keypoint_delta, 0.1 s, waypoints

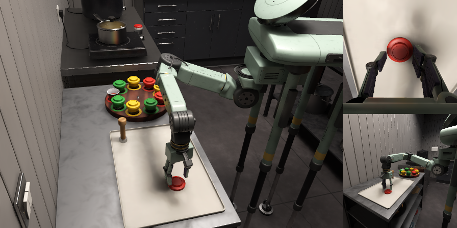R 58 804 767, 0 100 0, -93 0 -38, 57. Base. Camera 1657, 3 57 82, 100 -5 0

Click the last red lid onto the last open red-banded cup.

R499520501 B500500500
